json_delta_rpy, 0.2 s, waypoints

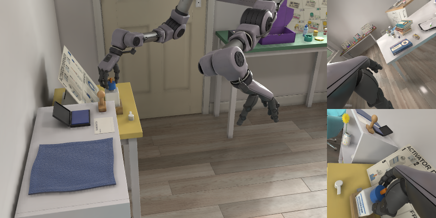R 488 -390 888, -1 -1 -100, 100 5 -1, 50, tips 15 14 125, 23 79 126, 5 80 126, -11 40 66, -27 38 59. L 589 424 1050, 2 0 -100, 84 -55 2, 96, tips 15 12 123, 26 -105 124, 5 -106 125, -16 -106 122, -40 -102 103. Base. Camera 1532 889 1649, -65 -59 -48, -67 74 -1

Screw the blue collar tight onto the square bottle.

{"right": {"position": {"x": 0.5, "y": -0.9, "z": 0.9}, "rotation": {"roll": 0.4, "pitch": -0.3, "yaw": 28.5}, "thumb": {"thumb_x": 0.2, "thumb_y": -0.4, "thumb_z": 0.0}, "index": {"index_x": 0.4, "index_y": 0.3, "index_z": 0.0}, "middle": {"middle_x": 0.0, "middle_y": 0.3, "middle_z": 0.0}, "ring": {"ring_x": -0.2, "ring_y": 0.0, "ring_z": 0.1}, "little": {"little_x": -0.1, "little_y": 0.0, "little_z": 0.1}}, "left": {"position": {"x": 0.5, "y": 0.3, "z": 0.3}, "rotation": {"roll": 0.1, "pitch": -0.1, "yaw": 0.0}}, "base": {"forward": 0.1, "left": 0.0, "turn_left": 0.0}}
